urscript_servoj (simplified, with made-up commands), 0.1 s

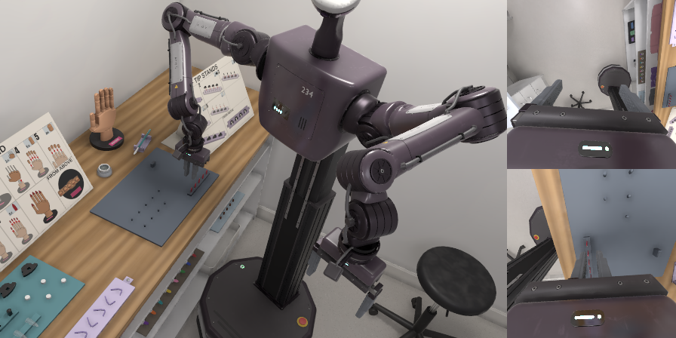R joints 22 85 -76 130 -45 -35 -80, 203 -297 936, 0 0 -100, 33 -94 0, 18. L joints -21 138 18 91 -77 43 114, 473 412 1324, 0 0 -100, 0 -100 0, 110. Torso joints 919. Base. Camera 1032 569 2064, -60 -44 -66, -69 71 15
right: servoj([0.3816, 1.4870, -1.3303, 2.2697, -0.7891, -0.6191, -1.4048])
right: rq_move(213)
left: servoj([-0.3728, 2.4004, 0.3203, 1.5963, -1.3397, 0.7523, 1.9861])
left: rq_move(0)
set_torso([0.919])
set_base([0.000, 0.000, 0.0000])

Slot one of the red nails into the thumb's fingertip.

right: servoj([0.3611, 1.4142, -1.3458, 2.2260, -0.7663, -0.6636, -1.4159])
set_base([0.000, 0.000, 0.0001])
